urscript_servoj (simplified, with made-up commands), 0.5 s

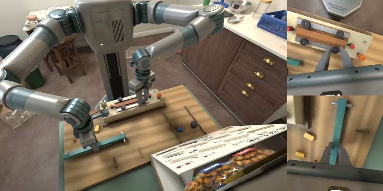R joints 79 40 -85 95 -99 89 145, 641 -232 49, 0 0 -100, 100 0 0, 23. L joints 102 22 -109 115 94 -72 115, 507 51 97, 0 0 -100, -41 91 0, 35. Torso joints 672. Base. Camera 982 -131 688, -63 25 -73, 36 93 0
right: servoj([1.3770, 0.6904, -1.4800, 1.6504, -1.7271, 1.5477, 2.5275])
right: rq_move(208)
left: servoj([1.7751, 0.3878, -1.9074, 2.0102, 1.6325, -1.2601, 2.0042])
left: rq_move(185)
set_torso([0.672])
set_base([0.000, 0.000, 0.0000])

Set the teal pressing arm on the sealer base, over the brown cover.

right: servoj([1.3745, 0.6898, -1.4809, 1.6491, -1.7294, 1.5447, 2.5271])
right: rq_move(255)
left: servoj([1.7733, 0.3898, -1.9115, 2.0114, 1.6297, -1.2525, 2.2636])
left: rq_move(248)
set_torso([0.674])
set_base([0.000, 0.000, 0.0002])
